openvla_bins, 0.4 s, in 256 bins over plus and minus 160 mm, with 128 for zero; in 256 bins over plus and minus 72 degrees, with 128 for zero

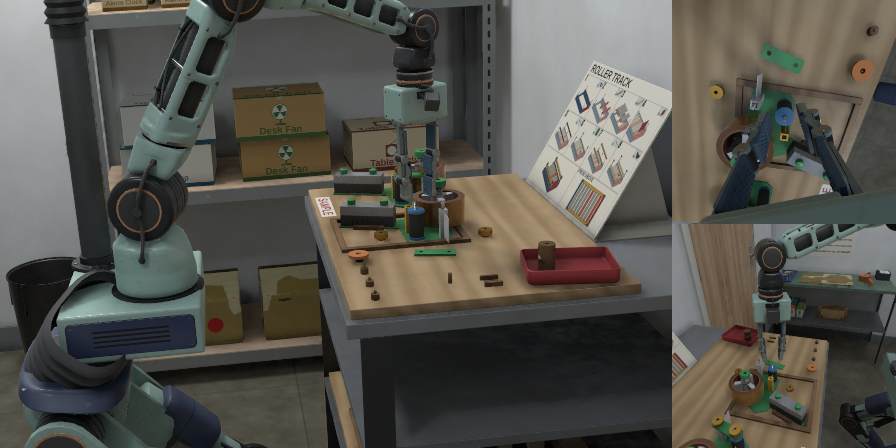R 146 -68 1784, 6 95 31, -86 20 -48, 37. Base. Camera 614, -5 -95 -31

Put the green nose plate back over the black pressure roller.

141 144 89 124 60 106 68 128 128 128
